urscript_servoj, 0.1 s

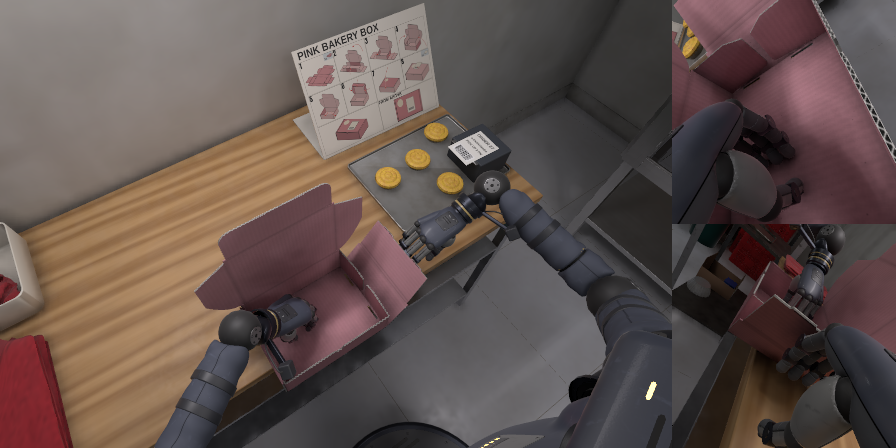R joints 17 43 -12 89 102 -85 -78, 462 -248 871, 3 36 -93, 3 93 36, 49, tips 15 14 125, 21 79 126, 4 79 125, -13 79 121, -27 82 109. L joints 47 36 -67 96 75 -55 -32, 484 61 817, 1 -1 -100, -19 98 -1, 21, tips 16 -31 123, 21 -66 125, 4 -68 125, -12 -69 121, -27 -71 109. Torso joints 713. Base. Camera 189 154 1728, 45 -29 -84, -54 -84 0
servoj([0.3040, 0.7471, -0.2149, 1.5509, 1.7750, -1.4863, -1.3687]) # right
rq_move(125) # right
set_thumb([0.015, 0.014, 0.125]) # right
set_index([0.021, 0.079, 0.126]) # right
set_middle([0.004, 0.079, 0.125]) # right
set_ring([-0.013, 0.079, 0.121]) # right
set_little([-0.027, 0.082, 0.109]) # right
servoj([0.8237, 0.6323, -1.1697, 1.6681, 1.3134, -0.9641, -0.5668]) # left
rq_move(198) # left
set_thumb([0.016, -0.031, 0.123]) # left
set_index([0.021, -0.066, 0.125]) # left
set_middle([0.004, -0.068, 0.125]) # left
set_ring([-0.012, -0.069, 0.121]) # left
set_little([-0.027, -0.071, 0.109]) # left
set_torso([0.713])
set_base([0.000, 0.000, 0.0000])

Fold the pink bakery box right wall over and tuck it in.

servoj([0.3809, 0.7268, -0.2820, 1.6497, 1.7169, -1.4881, -1.2106]) # right
rq_move(123) # right
set_middle([0.004, 0.080, 0.126]) # right
set_little([-0.027, 0.081, 0.109]) # right
servoj([0.8163, 0.6315, -1.1739, 1.6565, 1.3132, -0.9598, -0.5780]) # left
rq_move(182) # left
set_thumb([0.015, -0.026, 0.125]) # left
set_index([0.021, -0.068, 0.125]) # left
set_base([0.000, 0.000, 0.0001])
